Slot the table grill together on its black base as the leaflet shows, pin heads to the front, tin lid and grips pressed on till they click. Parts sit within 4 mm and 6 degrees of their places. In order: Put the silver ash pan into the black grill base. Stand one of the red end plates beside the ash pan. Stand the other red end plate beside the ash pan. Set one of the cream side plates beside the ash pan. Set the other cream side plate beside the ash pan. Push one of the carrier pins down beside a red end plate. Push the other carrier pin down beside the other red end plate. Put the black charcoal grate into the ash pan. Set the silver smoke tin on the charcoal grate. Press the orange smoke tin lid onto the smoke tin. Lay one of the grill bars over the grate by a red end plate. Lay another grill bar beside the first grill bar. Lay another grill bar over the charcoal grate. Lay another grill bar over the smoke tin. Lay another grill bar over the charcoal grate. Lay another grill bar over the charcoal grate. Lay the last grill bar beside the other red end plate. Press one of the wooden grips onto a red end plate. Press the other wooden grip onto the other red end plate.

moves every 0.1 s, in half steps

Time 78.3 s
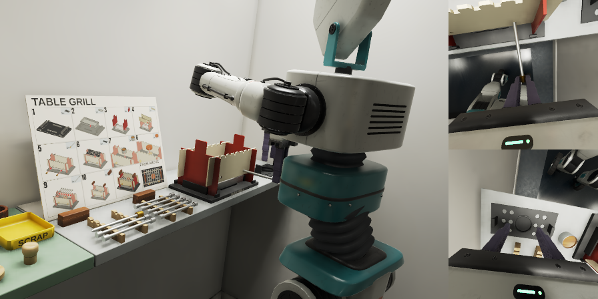C511 R558581622500600500447500415073e626503592 L555579536500600500555500584015e489502500

L463498524
L455500529
L451500532
L450500534
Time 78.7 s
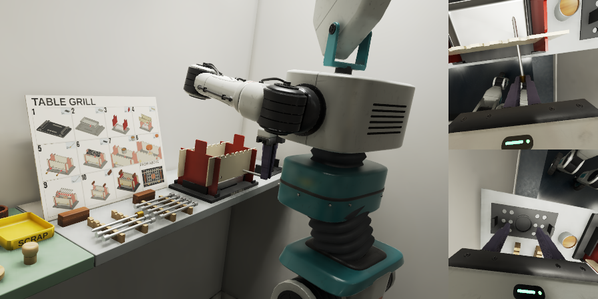C511 R558581622500600500447500415073e626503592 L544579543500600500555500584015e486503498

L452500534e489498491
L453500532e491492491
L457500527e493500495
L468498520500500502500e493504495
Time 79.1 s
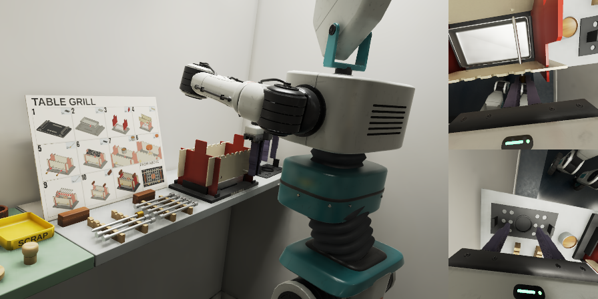C511 R558581622500600500447500415073e626504592 L535579549500600500555500584015e483503496

L480498514e498500498
L485500512e498502498
L485500512e498502498
L485500510e498502498
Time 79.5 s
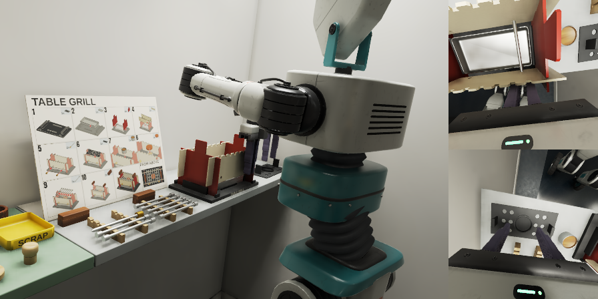C511 R558581622500600500447500415073e626503592 L531579552500600500555500584015e483503495

L487500508e500498500
hold
hold
hold
L498500500500500500513
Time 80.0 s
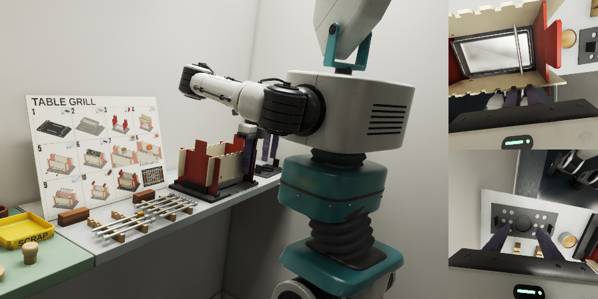C511 R558581622500600500447500415073e626503592 L530579552499600500555500584015e482503495

hold
hold
L500500500
hold
hold
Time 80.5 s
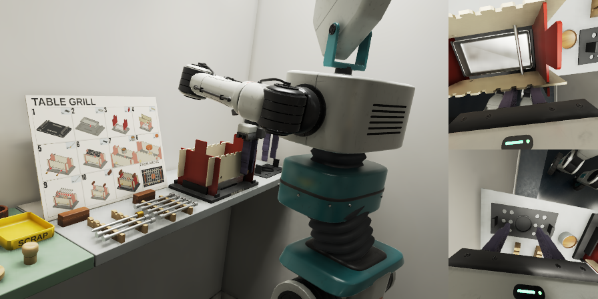C511 R558581622500600500447500415073e626503592 L530579552499600500555500584028e482503495

L504492498
L511478493
L512462482500498500500
L508450469500492500500
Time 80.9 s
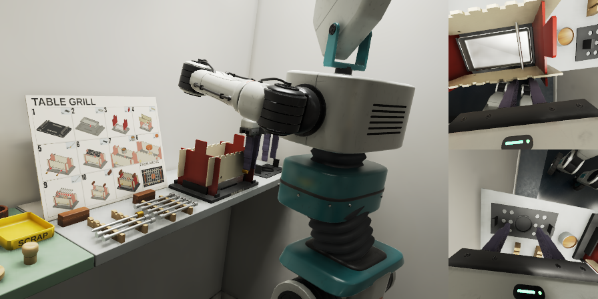C511 R558581622500600500447500415073e626503592 L532573550499600500554500584028e482501495

L494442450500482500500
L478440428500474498500e458458447
L462446416500466498500
L453454411498464500500
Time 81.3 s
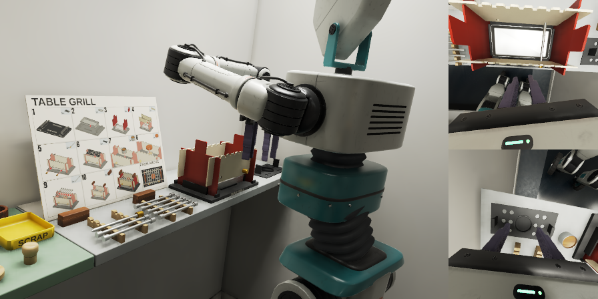C511 R558581622500600500447500415073e626503592 L526561534500600501535499594028e473493483

L445464410498464500500
L439472410498464500500
L433482411498464500486e456492398
L428490414496464500500e459500390
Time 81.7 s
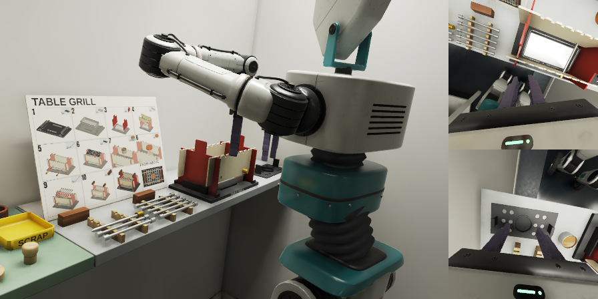C511 R558581622500600500447500415073e626503592 L513555515499600501509499600028e462490463

L426500416496466498500e467510385
L424510418498466498500e476516380
L422516418498466500500
L422522420498466502500
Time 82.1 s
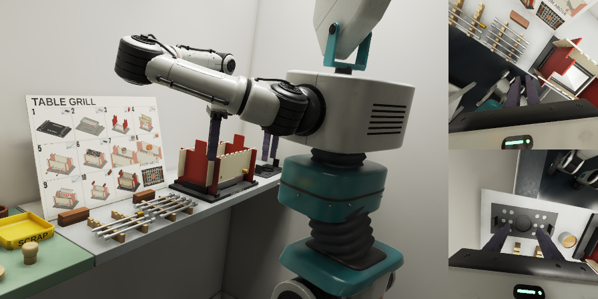C511 R558581622500600500447500415073e626503592 L496558497500600501483499599014e457494436

L423528422498466500500
L423532424498466500500
L425534424498466500500
L427536424498464502500
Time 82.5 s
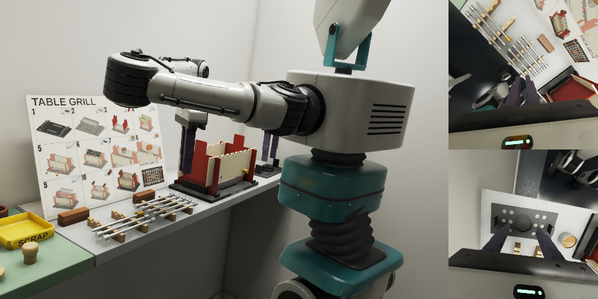C511 R558581622500600500447500415073e626503592 L480565480501600500458500591014e460503410

L425538426498464502500
L425538426498464500500
L423536426498464500500
L423536428498466502500
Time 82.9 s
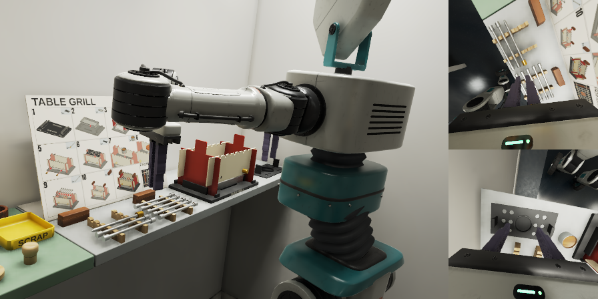C511 R558581622500600500447500415073e626503592 L463573464501600500435501576014e470509391

L425536430500466502500
L427536430500466502500
L437528441498472502500e529512470
L457520459498480502500e518512486
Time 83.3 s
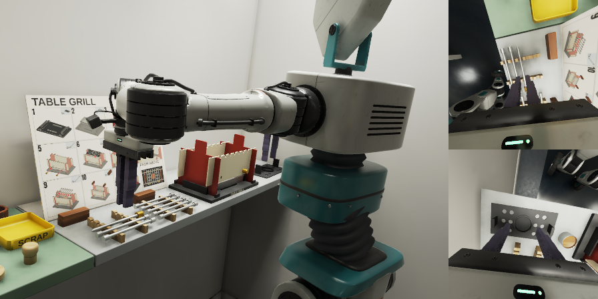C511 R558581622500600500447500415073e626504592 L449580450501600500419500559014e478512382

L475510479500490502500
L489504491500496502500
hold
hold
hold
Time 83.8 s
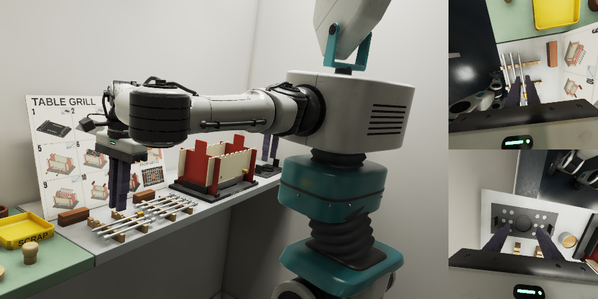C511 R558581622500600500447500415073e626504592 L447581448500600500417500556014e479513380

hold
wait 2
L500510500500498498500
L502520500
L502532498
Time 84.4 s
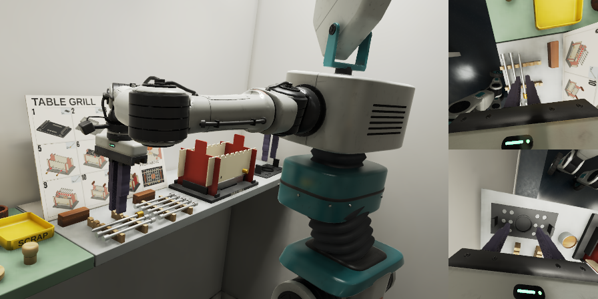C511 R558581622500600500447500415073e626504592 L447583448501600500417501556014e479513381

L502540500
L502534500
L500522500
L500510500
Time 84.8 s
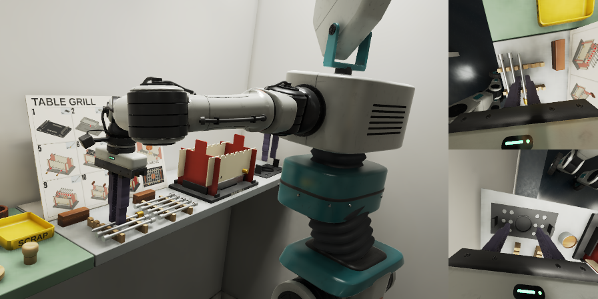C511 R558581622500600500447500415073e626504592 L447590448501600500417501556014e479512381

hold
hold
L500500500500500500486
hold
hold
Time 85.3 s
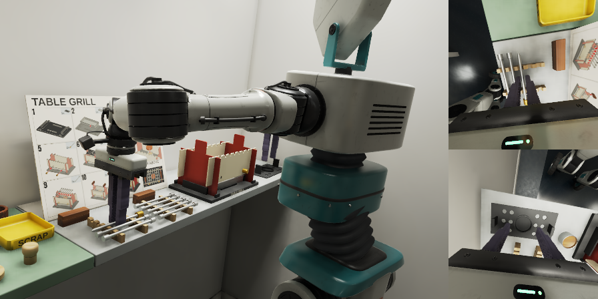C511 R558581622500600500447500415073e626504592 L447590448501600499417501556007e479512381

hold
hold
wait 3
L498486502
L498472504
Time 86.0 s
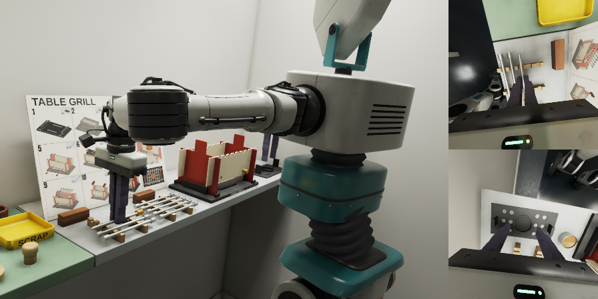C511 R558581622500600500447500415073e626504592 L447588448500600500417500556007e479512381

L507464511500506500500
L515458522500516500500
L522446538500526500500
L528436549500532500500
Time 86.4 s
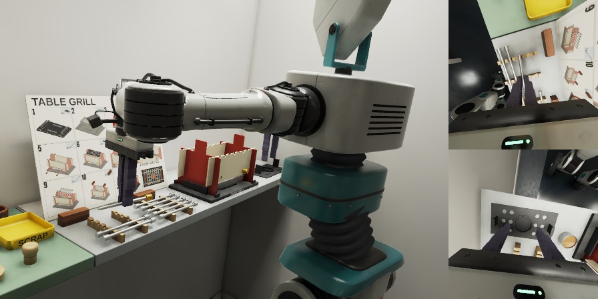C511 R558581622500600500447500415073e626504592 L451578454500600500426500567007e477512383

L533432555500536498500
L535436558500536498500
L535440560500536500500
L535444560500536500500
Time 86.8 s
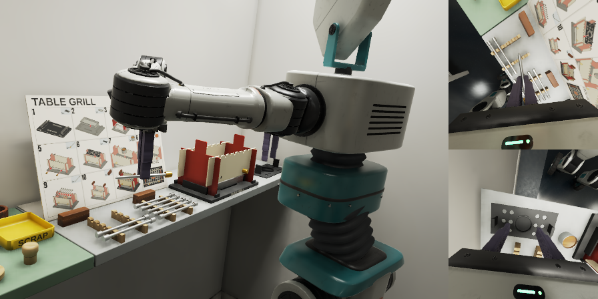C511 R558581622500600500447500415073e626503592 L458564467500600500447500585007e469509392

L536448564500534498500e466468558
L538454568502534498500e467466566
L541456572502536500500
L545462573500536500500
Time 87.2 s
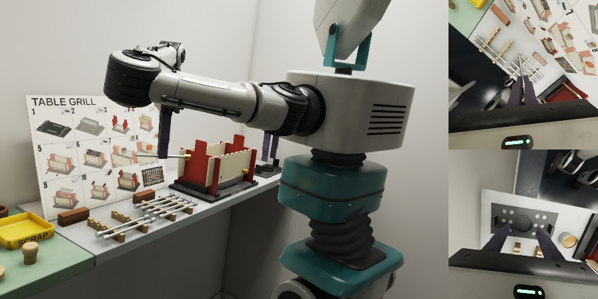C511 R558581622500600500447500415073e626503592 L467554482500600500472500596007e461502407

L545464579500536500500
L548464583502534498500
L550466583502534498500e490464590
L550468585502534500500e497464593
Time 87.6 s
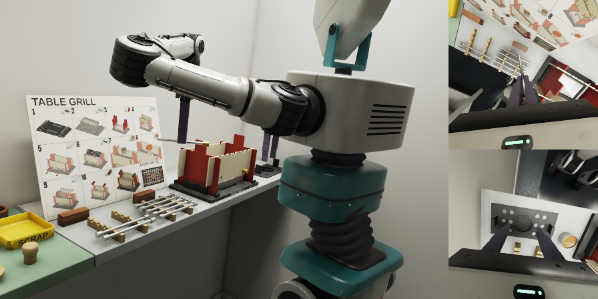C511 R558581622500600500447500415073e626504592 L477546500500600499498501600007e457494427

L550474585502534500500e503470594
L552480583502536500500e509476594
L547490579502536500500e512484587
L543502574502534500500e515490579
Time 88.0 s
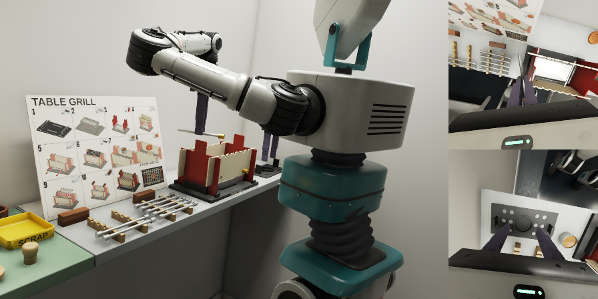C511 R558580622500600500447500415073e626503592 L488543518500600499525501597007e459489448

L536514568502534500500
L533526563502536500500
L531540559502534500500
L526548553502530500500
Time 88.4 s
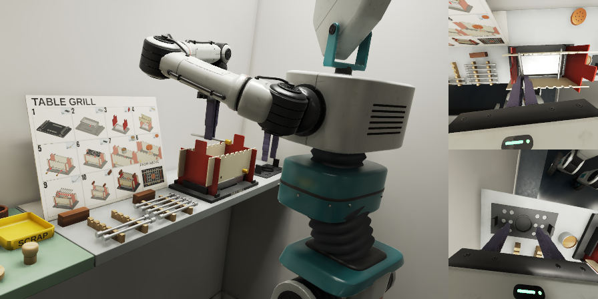C511 R558581622500600500447500415073e626503592 L495550532500600499549500587007e462491463

L519542538502520500500
L510532521502508500500
L503518510
L500506504500502500500
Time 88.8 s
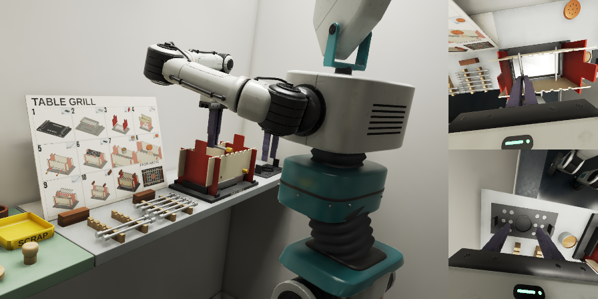C511 R558581622500600500447500415073e626503592 L497556536500600500554500584007e464494469

hold
hold
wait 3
L502508498
L504516498
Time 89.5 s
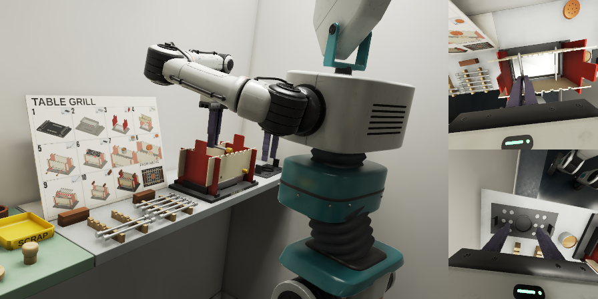C511 R558581622500600500447500415073e626503592 L497556536500600500555500583007e464495469

L502518498
L502516500
L502516500
L500514500e500500500
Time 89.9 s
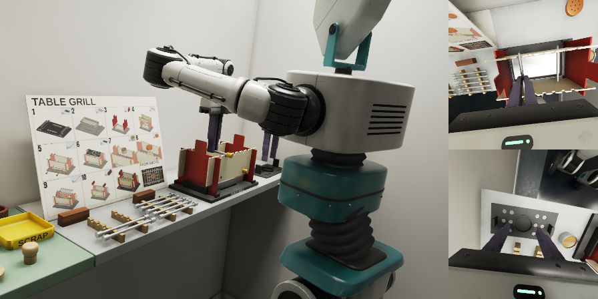C511 R558581622500600500447500415073e626503592 L498560536500600500555500583007e464497469

hold
hold
hold
L500500498500500500510
L500500498500500500507
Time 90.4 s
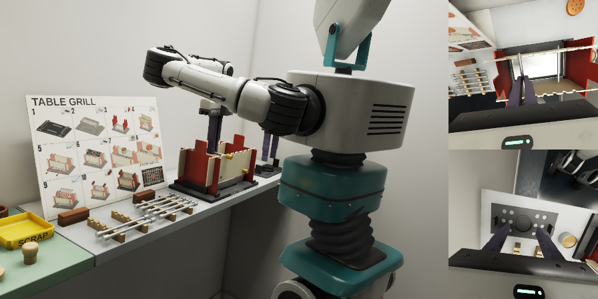C511 R558581622500600500447500415073e626503592 L498561536500600500555500583007e464496469

hold
hold
L500498500
L500486500
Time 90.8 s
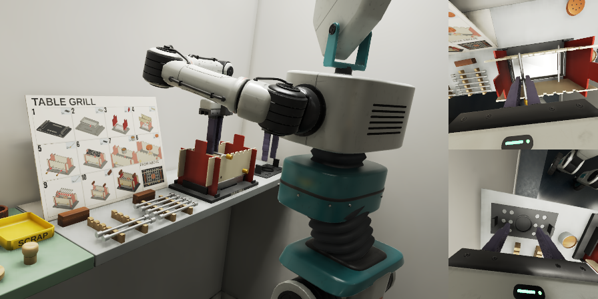C511 R558581622500600500447500415073e626503592 L498561535500600500555500583014e463496469

L502474500
L513472490
L527476477
L548480462
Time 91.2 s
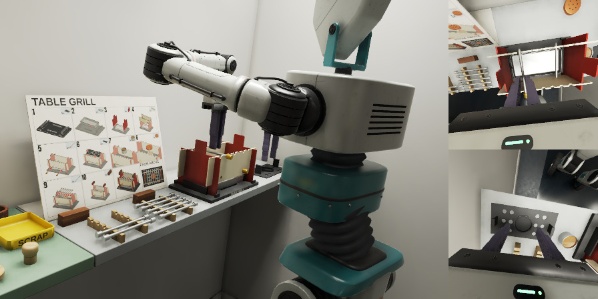C511 R558581622500600500447500415073e626503592 L501556533500600500555500583014e464494468

L563482456500498500514e504480496
L556486465
L540492479
L519496492
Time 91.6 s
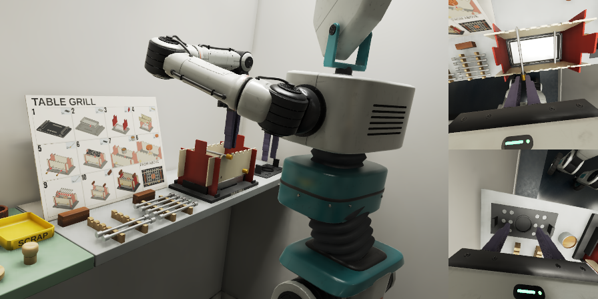C511 R558581622500600500447500415073e626504592 L512553526499600501554500584018e465490468

L508498497
hold
hold
hold
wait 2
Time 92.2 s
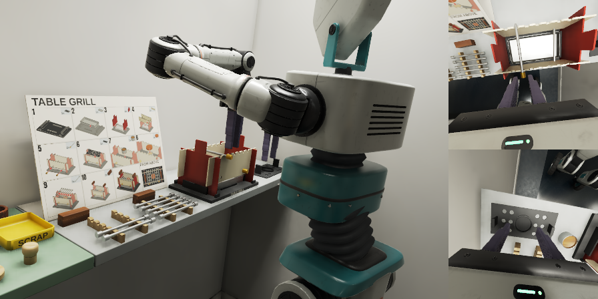C511 R558581622500600500447500415073e626504592 L513552526500600500554500584028e465490468

L502510500500502500500
L502522500
L500532500
L500536500
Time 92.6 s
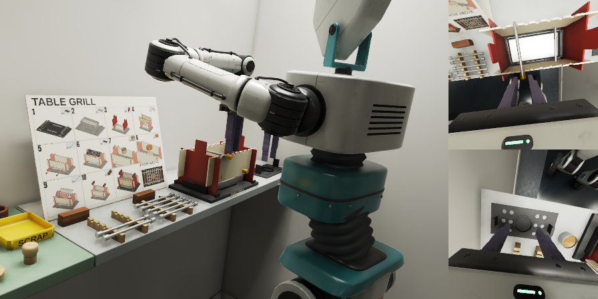C511 R558581622500600500447500415073e626504592 L513556526500600500555500583028e464492469

L500532500
L500522500
L500510500
L500502500
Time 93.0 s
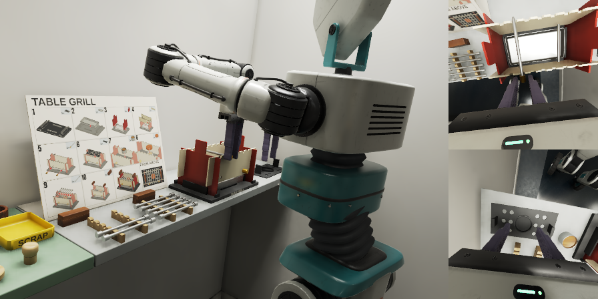C511 R558581622500600500447500415073e626504592 L513561525500600500555500583028e464495469

hold
L500500500500500498472
hold
hold
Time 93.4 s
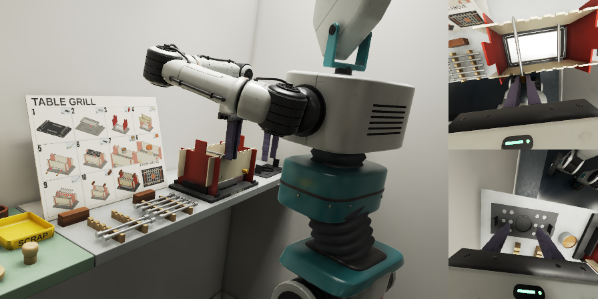C511 R558581622500600500447500415073e626504592 L513562525501600500555500583015e464495469

hold
hold
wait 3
L500486500
L502474500
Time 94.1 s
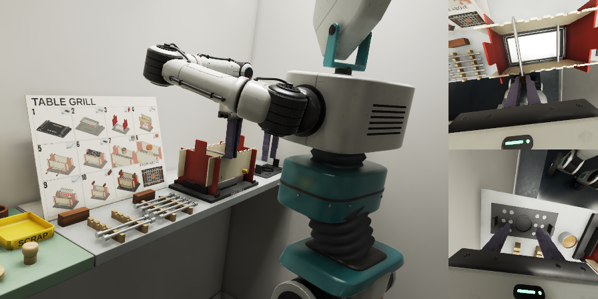C511 R558581622500600500447500415073e626504592 L513560526501600500555499583015e464495468

L513472492e506476501
L528476481
L550478464
L571480452
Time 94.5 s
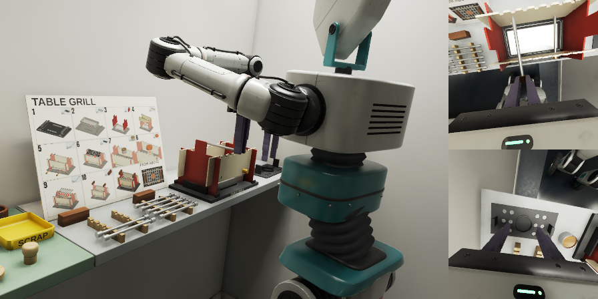C511 R558581622500600500447500415073e626503592 L522554520501600500555499583015e465490469

L580484444498502500500
L582494442e523472526
L576514445
L564534448
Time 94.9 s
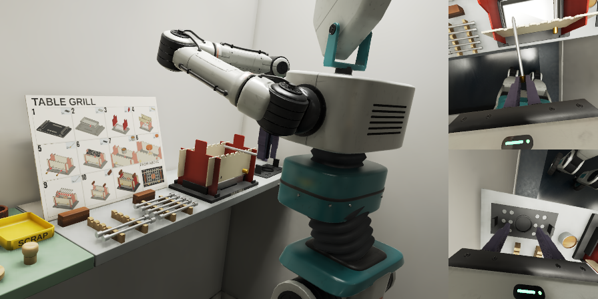C511 R558581622500600500447500415073e626503592 L538555508500600500556500583015e470485475

L544554461
L525568473
L505580487
L490584497
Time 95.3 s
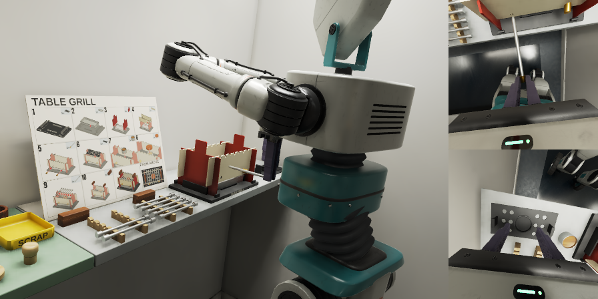C511 R558581622500600500447500415073e626503592 L542571503501600499556501583015e472492480

L486566502
L488540503
L492518503e496504496
hold
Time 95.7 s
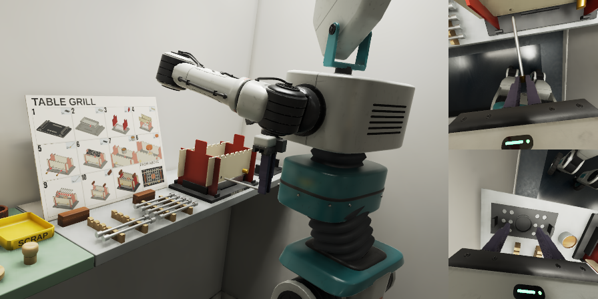C511 R558580622500600500447500415073e626503592 L540579503501600499556500583015e470498480

L500500500
L500500500
hold
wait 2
L495500505
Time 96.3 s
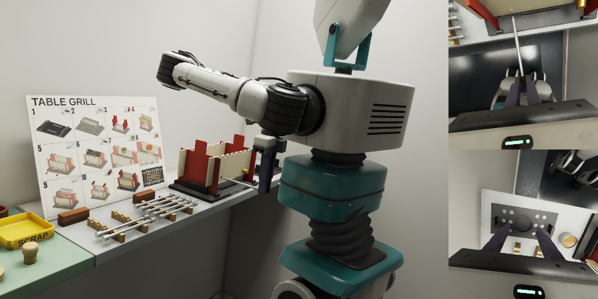C511 R558581622500600500447500415073e626503592 L540579503501600499556500583015e470497480

L489500507500498500500
L485500510
L485500510
L485498510
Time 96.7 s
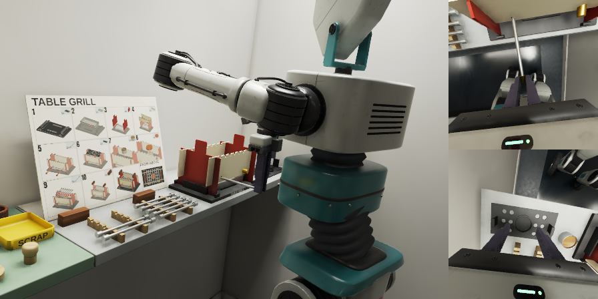C511 R558581622500600500447500415073e626503592 L537579506501600499555500583015e468498478

L481498512
L472500519
L463500524
L457500529
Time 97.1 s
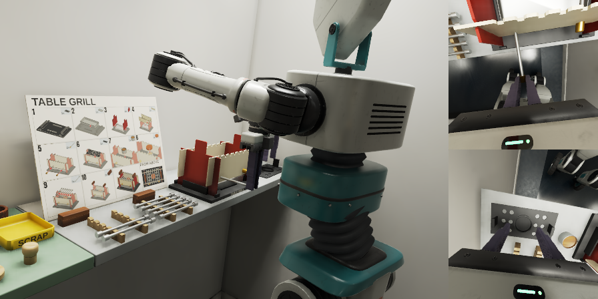C511 R558581622500600500447500415073e626503592 L530579510501600499555500583015e466498474

L453500532
L451500532
L449500532e490498479
L451500532e492496483
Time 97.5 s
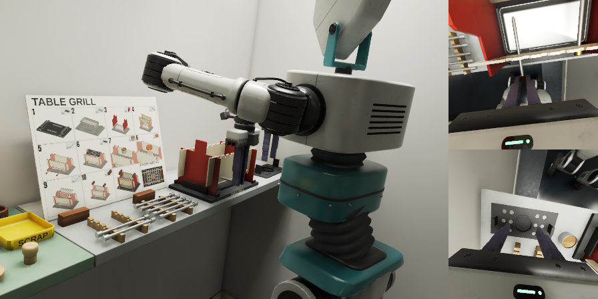C511 R558581622500600500447500415073e626503592 L520579517501600499555500583015e463499469

L457500529
L468500522
L478500515
L483500510
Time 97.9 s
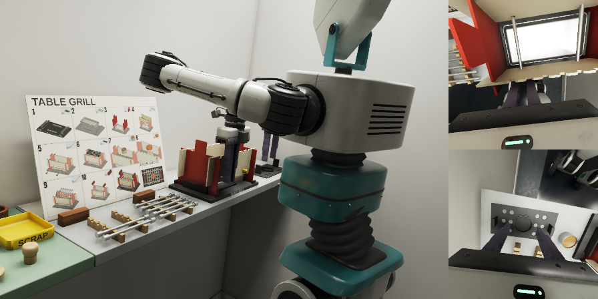C511 R558581622500600500447500415073e626503592 L513579521501600499555500583015e462499467

L485500510
L485500510
L487500510
hold
